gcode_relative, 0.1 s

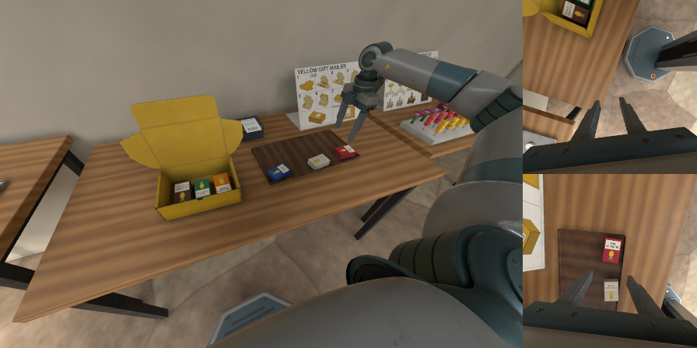R 554 -584 144, 0 1 -100, -100 9 0, 80. L 368 345 261, 0 0 -100, -91 -41 0, 45. Base. Head -23 47. Camera 127 -32 551, 62 -27 -74, -39 -92 0

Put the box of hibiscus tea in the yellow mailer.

T1 G91 G1 X-0.4 Y-22.6 Z-28.7 A-0.6 B-0.3 C0.3 S80.3
